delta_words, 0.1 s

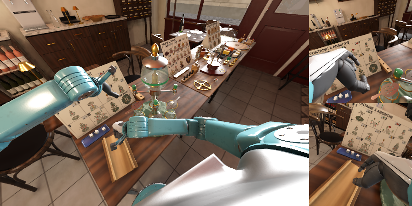R -181 498 208, -27 94 -22, -60 2 80, 14, tips 15 26 125, 15 67 126, 6 43 74. L -192 325 362, 36 86 35, 72 -2 -69, 25, tips 16 -19 106, 16 -74 108, 6 -44 74. Base. Camera 573, 0 74 67, 100 0 0

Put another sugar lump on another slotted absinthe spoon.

R left 29 down 6 away 16 tipnear 2 cw 9 tipleft 3 close 1t500500500i499499500m500500500 L right 0 open 1t500500500i500500500m500500499 B500500500
